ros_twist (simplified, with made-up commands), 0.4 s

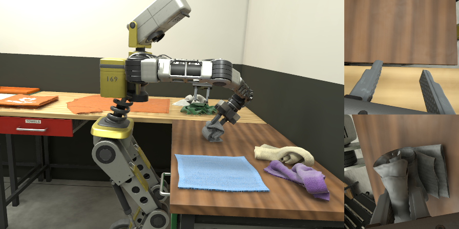R 373 -69 854, -65 -9 -76, 75 11 -65, 18. L 368 291 919, -10 -46 -88, -98 22 0, 55. Base. Camera 135 -1266 1184, 5 97 -22, 100 -4 5

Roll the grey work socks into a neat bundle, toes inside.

right_twist: {linear: {x: 0.026, y: 0.006, z: -0.020}, angular: {x: -0.04, y: 0.40, z: 0.00}}
right_gripper: {position: 0.016}
left_twist: {linear: {x: 0.000, y: 0.000, z: 0.000}, angular: {x: 0.00, y: 0.00, z: 0.00}}
left_gripper: {position: 0.055}
cmd_vel: {linear: {x: 0.000, y: 0.000}, angular: {z: 0.000}}
